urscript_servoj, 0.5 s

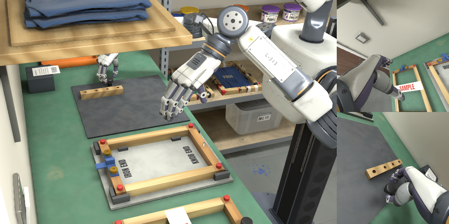R joints 74 63 -78 45 117 -61 -58, 616 -570 48, 0 0 -100, 86 50 0, 44, tips 15 17 124, 24 77 125, 6 76 125, -10 40 66, -21 40 59. L joints 111 41 -72 84 71 -102 50, 611 254 412, 0 0 -100, -97 -24 0, 96, tips 15 12 123, 21 -106 124, 4 -106 125, -13 -107 122, -28 -104 102. Torso joints 628. Base. Camera 946 982 924, -31 -77 -56, -94 35 5
servoj([1.2851, 1.0910, -1.3569, 0.7865, 2.0456, -1.0571, -1.0185]) # right
rq_move(138) # right
set_thumb([0.015, 0.017, 0.124]) # right
set_index([0.024, 0.077, 0.125]) # right
set_middle([0.006, 0.076, 0.125]) # right
set_ring([-0.010, 0.040, 0.066]) # right
set_little([-0.021, 0.040, 0.059]) # right
servoj([1.9324, 0.7203, -1.2497, 1.4660, 1.2426, -1.7747, 0.8761]) # left
rq_move(0) # left
set_thumb([0.015, 0.012, 0.123]) # left
set_index([0.021, -0.106, 0.124]) # left
set_middle([0.004, -0.106, 0.125]) # left
set_ring([-0.013, -0.107, 0.122]) # left
set_little([-0.028, -0.104, 0.102]) # left
set_torso([0.628])
set_base([0.000, 0.000, 0.0000])

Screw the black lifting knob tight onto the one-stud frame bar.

servoj([1.2686, 1.0849, -1.3511, 0.7774, 2.0516, -1.0482, -1.0296]) # right
rq_move(164) # right
set_thumb([0.015, 0.022, 0.124]) # right
set_index([0.024, 0.072, 0.125]) # right
set_middle([0.006, 0.071, 0.125]) # right
set_base([0.000, 0.000, 0.0001])
